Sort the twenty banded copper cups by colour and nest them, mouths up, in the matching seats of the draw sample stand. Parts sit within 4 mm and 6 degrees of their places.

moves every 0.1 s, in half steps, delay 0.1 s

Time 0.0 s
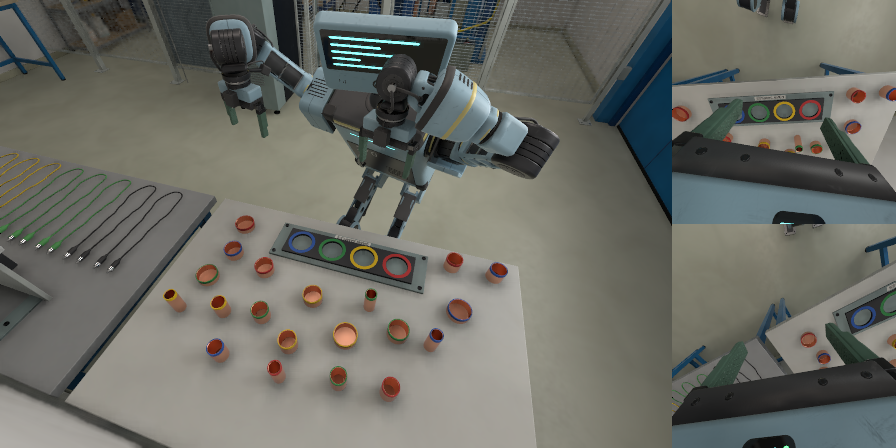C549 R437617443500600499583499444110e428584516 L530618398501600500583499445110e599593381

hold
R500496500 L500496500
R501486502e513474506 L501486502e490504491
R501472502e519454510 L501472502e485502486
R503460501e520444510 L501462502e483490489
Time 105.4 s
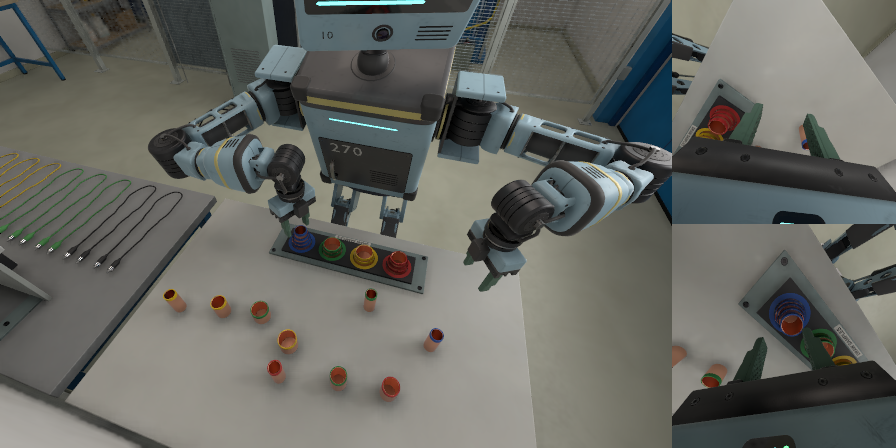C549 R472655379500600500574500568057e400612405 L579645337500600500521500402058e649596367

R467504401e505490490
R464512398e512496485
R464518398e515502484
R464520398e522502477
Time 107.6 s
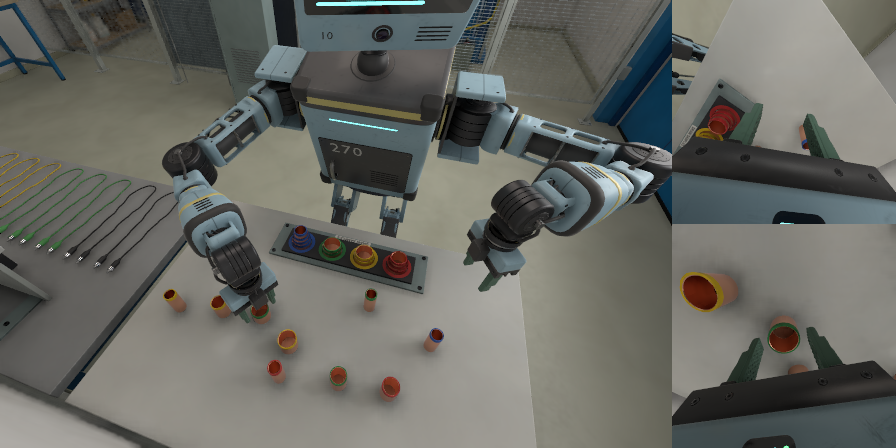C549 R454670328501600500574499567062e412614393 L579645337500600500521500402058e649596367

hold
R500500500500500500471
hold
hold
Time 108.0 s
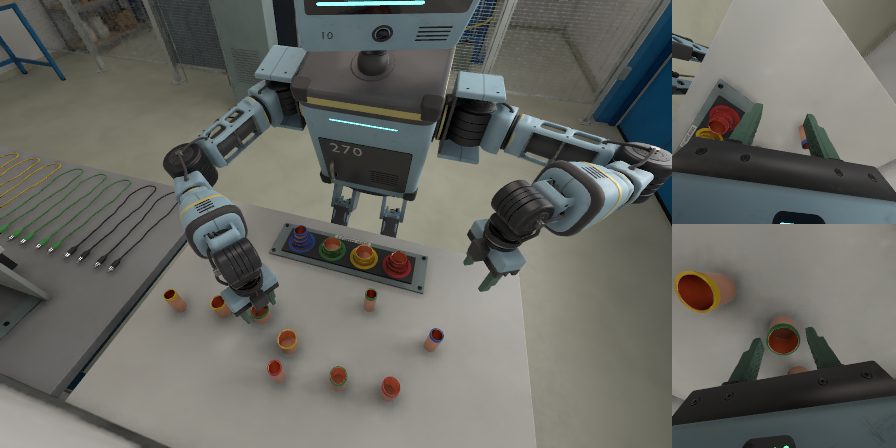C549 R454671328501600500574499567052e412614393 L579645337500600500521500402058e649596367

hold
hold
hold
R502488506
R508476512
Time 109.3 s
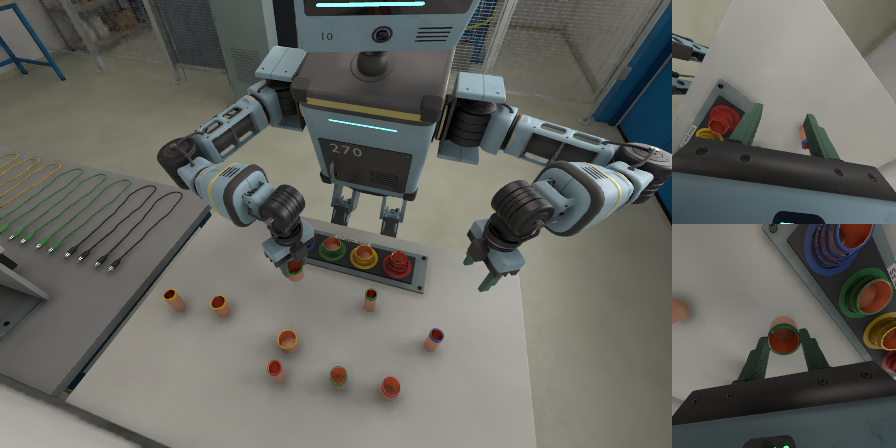C549 R476658353500600500574500568042e410611394 L579645337500600500521500402058e649596367

R571490581e527504480
R569496579
R561498570
R551500558
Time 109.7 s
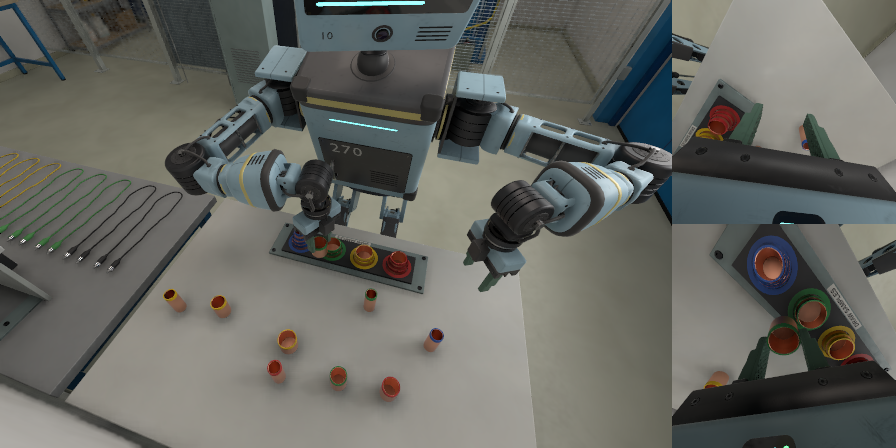C549 R489657368500600500574500567042e415612390 L579645337500600500521500402058e649596367

R534504541
R519506523
R508504510
hold
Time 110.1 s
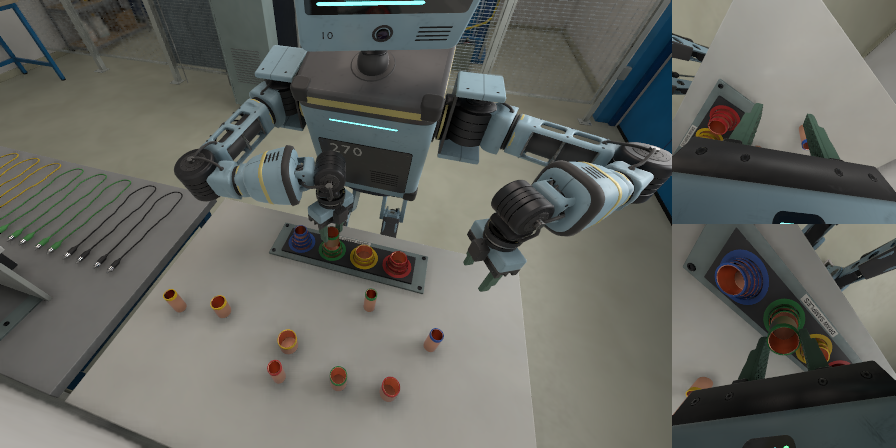C549 R497658378500600500574500568042e421614387 L579645337500600500521500402058e649596367

R500500500
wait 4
R500506500
R501514497
R502516499
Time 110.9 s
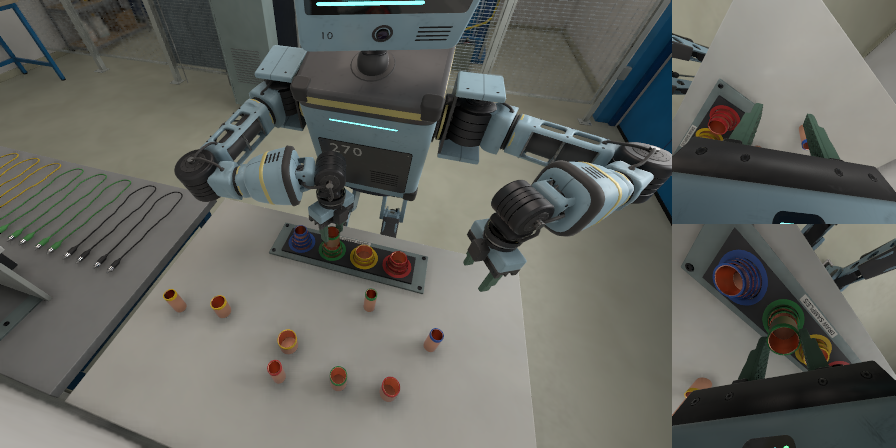C549 R497659378500600500574500568042e421615387 L579645337500600500521500402058e649596367

R500516500
R500516500
R500516500
R500518500
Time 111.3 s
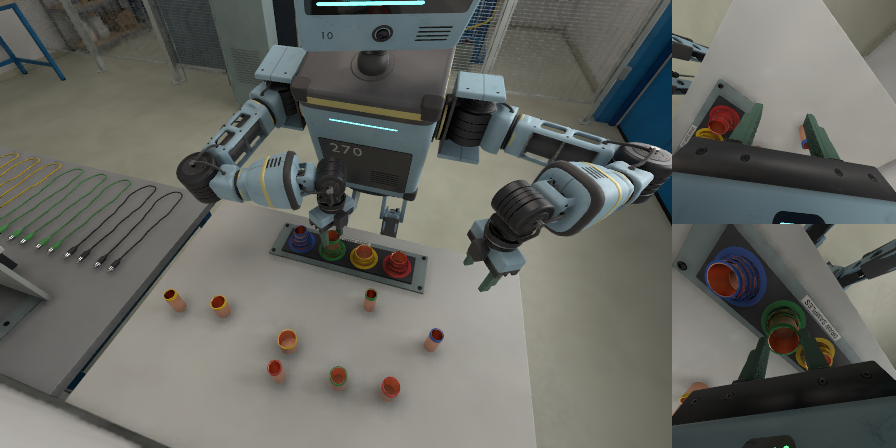C549 R497662377500600500574500568042e421617388 L579645337500600500521500402058e649596367

R500522500
R500522500
R500516500
hold
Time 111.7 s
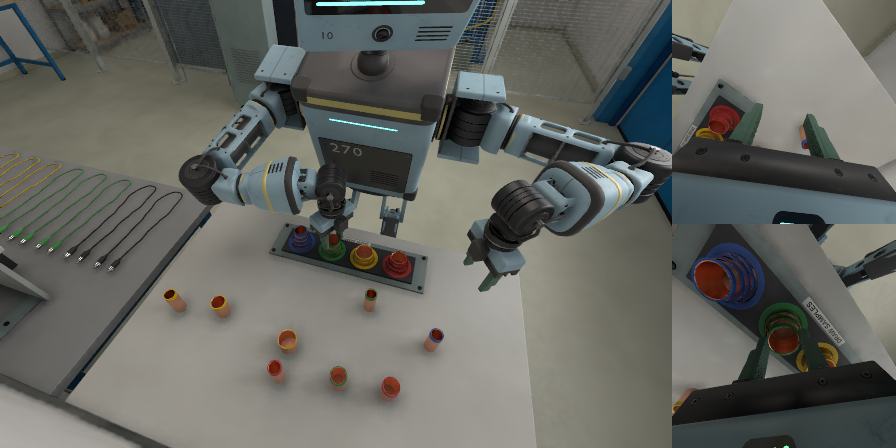C549 R497667378500600500574500568042e421619388 L579645337500600500521500402058e649596367

hold
hold
R500500500500500500515
hold
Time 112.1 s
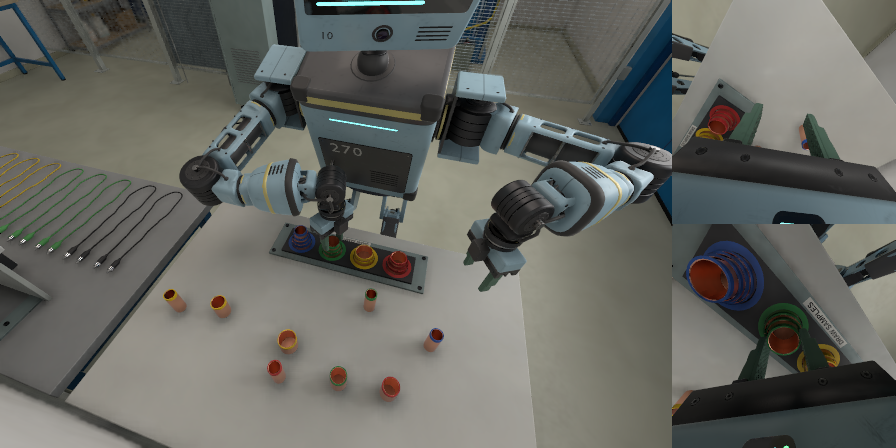C549 R497668377500600500574500568042e421620389 L579645337500600500521500402058e649596367

hold
hold
R500494500
R500482500
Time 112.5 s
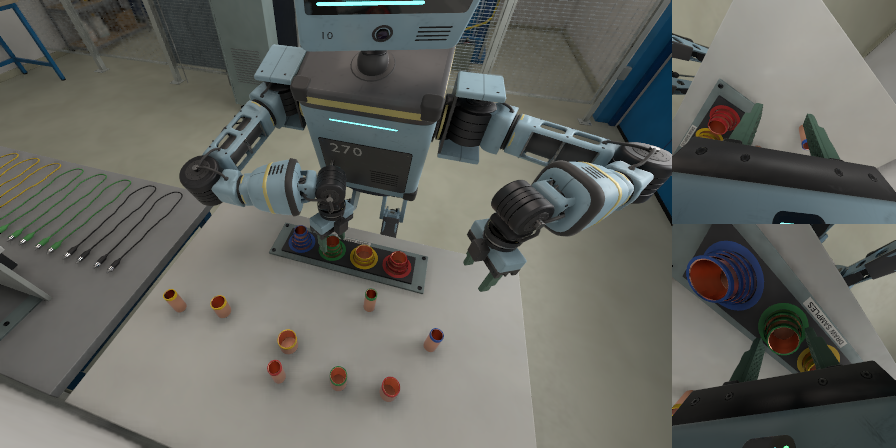C549 R497668377500600500574500568057e421620389 L579645337500600500521500402058e649596367

R497472491
R490470472
R481478447500500500504
R472488423
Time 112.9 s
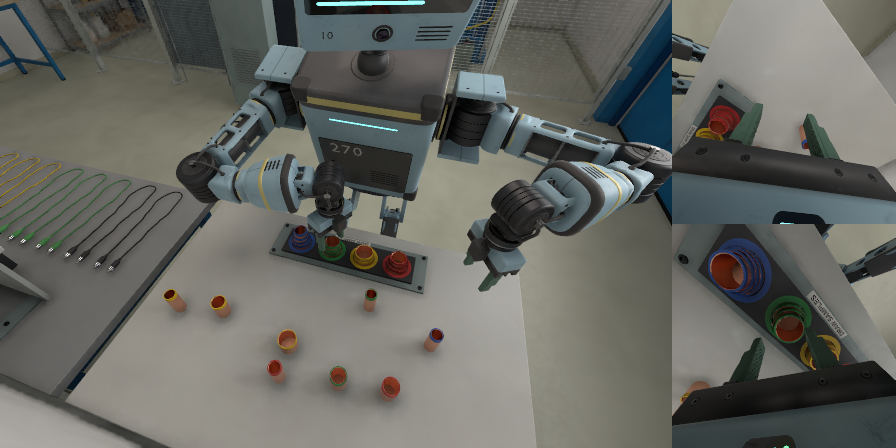C549 R496662373500600500574500568057e420617388 L579645337500600500521500402058e649596367

R467498408e492480501
R464502400
R464502400
R466502400
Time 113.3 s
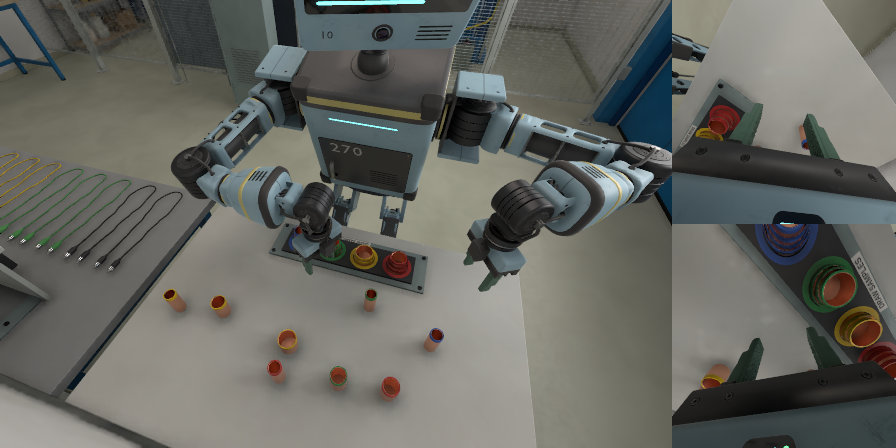C549 R488662354501600501574499568061e419613388 L579645337500600500521500402058e649596367

R466502400
R466504400
R464506400
R464508400e541486477
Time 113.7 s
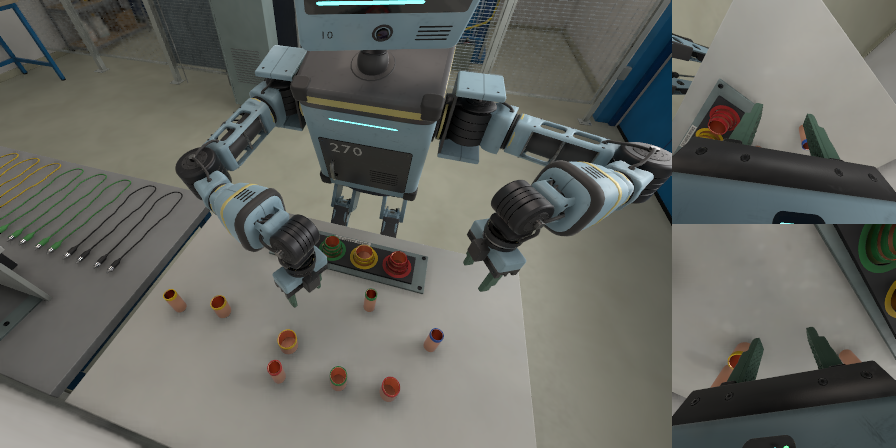C549 R481662332501600501574499568061e423612385 L579645337500600500521500402058e649596367

R470508409e546484475
R474506420
R481510441
R489512464
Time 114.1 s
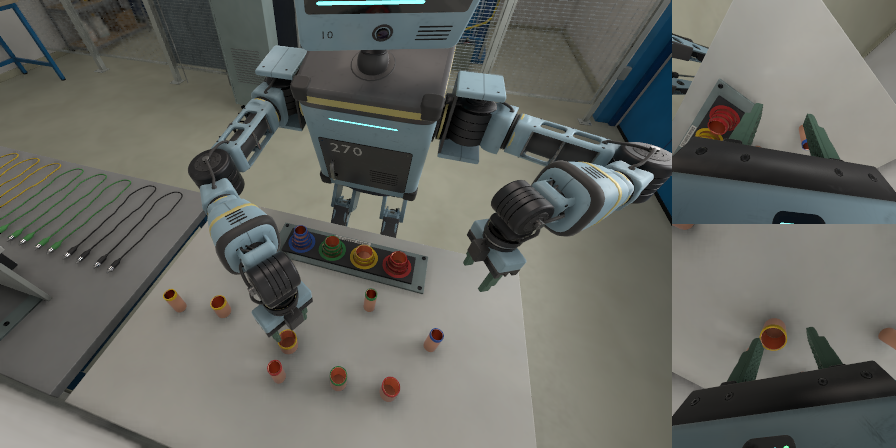C549 R474663313501600501574498567061e433609380 L579645337500600500521500402058e649596367

R494510483
R498506494499500503500
hold
hold
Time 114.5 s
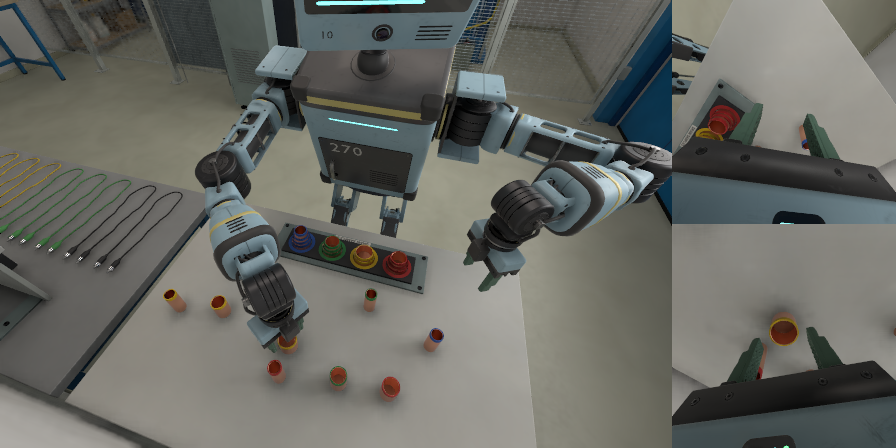C549 R473665310500600501574499568061e437609379 L579645337500600500521500402058e649596367

hold
hold
R500504500
R501512502
R501520502
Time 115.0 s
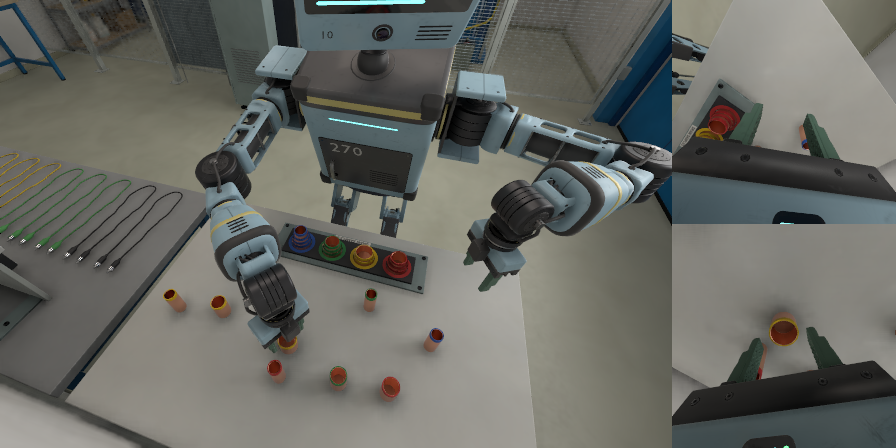C549 R473666310500600500574500568061e437610379 L579645337500600500521500402058e649596367

R500524500
R500520500
R500514500
hold
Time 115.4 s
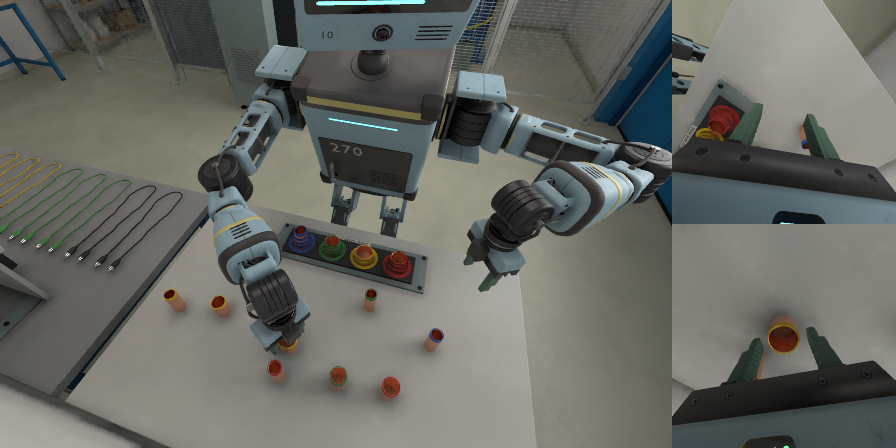C549 R473670310500600500574500567061e437612379 L579645337500600500521500402058e649596367

hold
R500500500500500500471
hold
hold
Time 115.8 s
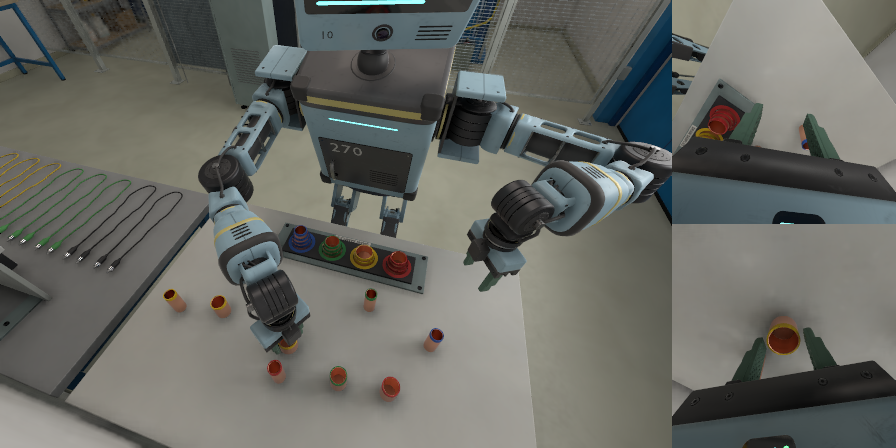C549 R473671310500600500574500567046e437612379 L579645337500600500521500402058e649596367

hold
hold
hold
R504490505
R511478513
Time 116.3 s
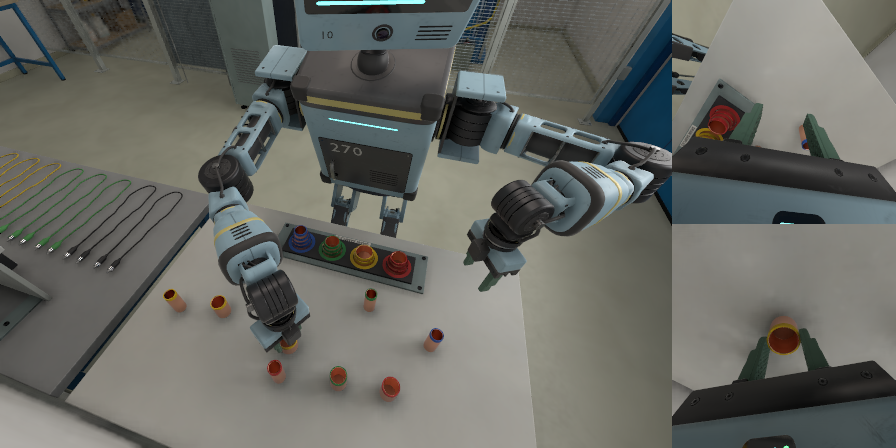C549 R473671310500600500574500567042e437612379 L579645337500600500521500402058e649596367

R524466532
R540462554
R555464570e471490508
R560470578e479492506
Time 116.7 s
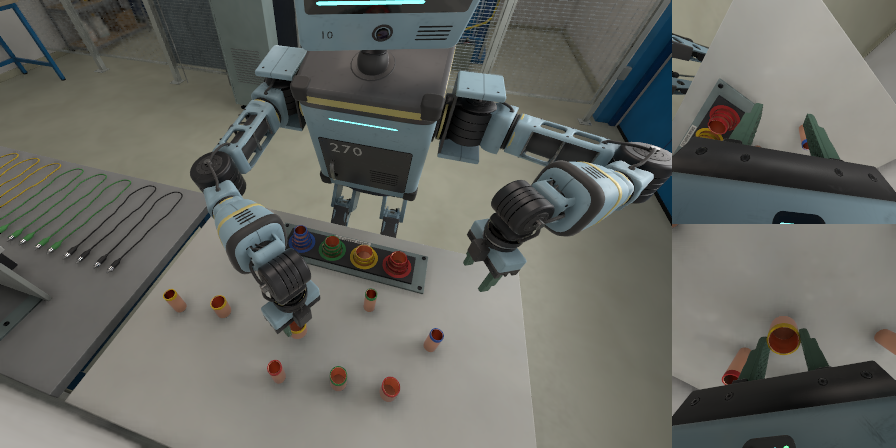C549 R478665317500600500574500568042e433611380 L579645336500600500521500402058e649596367

R561478582e487498505
R563480581501500497500e497500503
R566484583e504502501
R566486583e511502496
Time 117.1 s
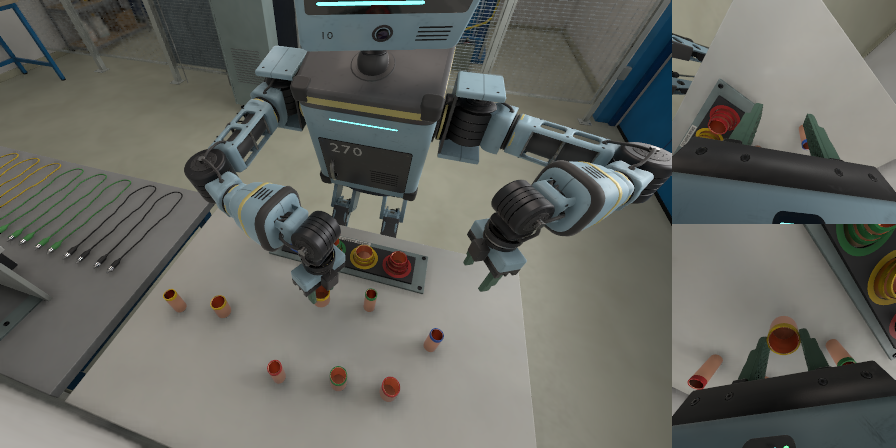C549 R493659336500600500574500568042e430610381 L579645337500600500521500402058e650596367

R565490585
R565490585
R563492581
R562496580
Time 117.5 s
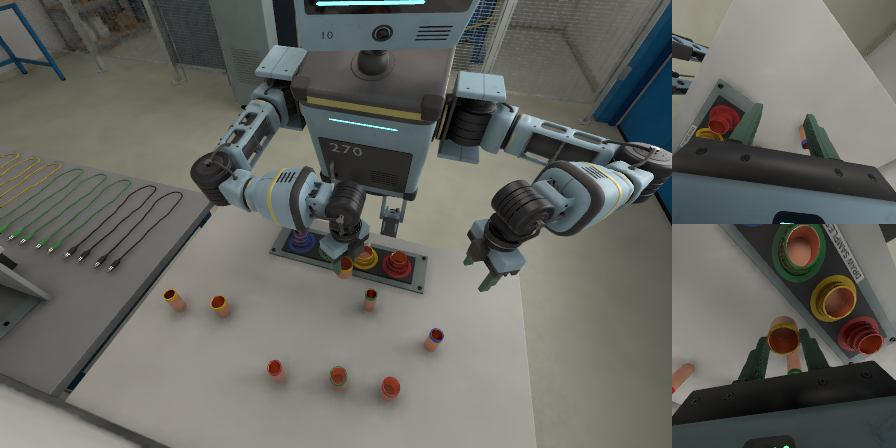C549 R507657354500600500574500567042e433611380 L579645337500600500521500402058e649596367

R555500572
R547502560
R531504540e523502494
R517506524e513500495
